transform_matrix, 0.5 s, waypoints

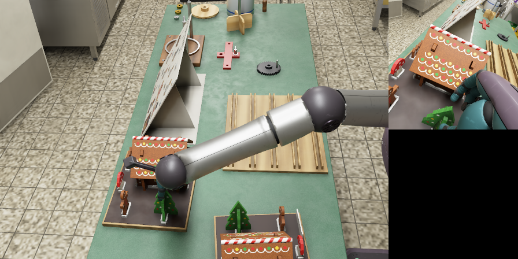R 743 114 119, 25 -5 -97, -8 -100 4, 25, tips 15 19 125, 15 75 126, 6 43 74, -9 40 65, -21 38 58. Base. Camera 521 968 1058, 11 -76 -64, -99 -10 -6
matrix: 0.964 -0.079 0.254 0.743 -0.067 -0.996 -0.055 0.114 0.258 0.036 -0.966 0.119; gripper: 0.025; thumb: 0.015 0.019 0.125; index: 0.015 0.075 0.126; middle: 0.006 0.043 0.074; ring: -0.009 0.040 0.065; little: -0.021 0.038 0.058
base: 0.000 0.000 0.000

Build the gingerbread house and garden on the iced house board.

matrix: 0.964 -0.079 0.254 0.704 -0.067 -0.996 -0.055 0.111 0.258 0.036 -0.966 0.185; gripper: 0.026; thumb: 0.016 0.018 0.124; ring: -0.009 0.040 0.066; little: -0.021 0.039 0.059
